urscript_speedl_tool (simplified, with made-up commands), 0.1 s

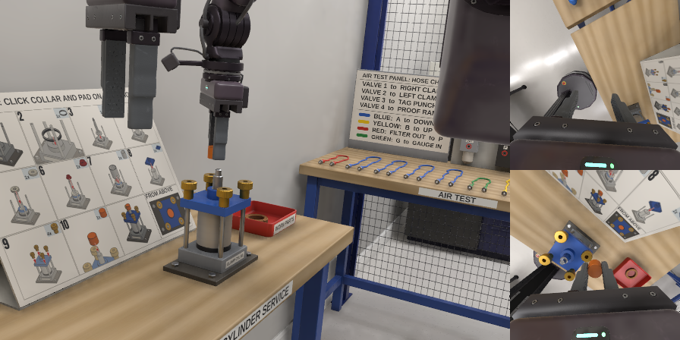R -52 177 933, -1 100 0, -30 -1 95, 24. L -117 66 521, 0 100 0, -54 0 84, 62. Base. Camera 358, 2 21 98, 100 -8 0

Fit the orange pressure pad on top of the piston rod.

right: speedl(in_tool([0.031, -0.194, -0.054, 0.00, 0.00, 0.00]), a=5)
right: rq_move(255)
left: speedl(in_tool([0.003, -0.003, 0.000, 0.00, 0.00, 0.00]), a=5)
left: rq_move(112)
set_base([0.000, 0.000, 0.00])
